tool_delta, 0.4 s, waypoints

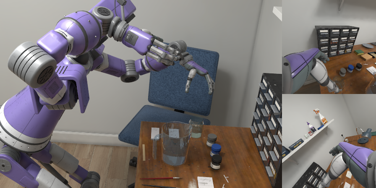R 98 402 1084, 85 39 35, 36 4 -93, 96, tips 15 -12 123, 21 106 124, 4 106 125, -13 107 122. L 286 735 1450, -3 82 -57, -100 3 10, 89, tips 15 5 125, 21 -99 126, 4 -99 126, -13 -99 122. Camera 935, 2 46 89, 100 -4 0

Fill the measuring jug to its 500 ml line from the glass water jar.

done
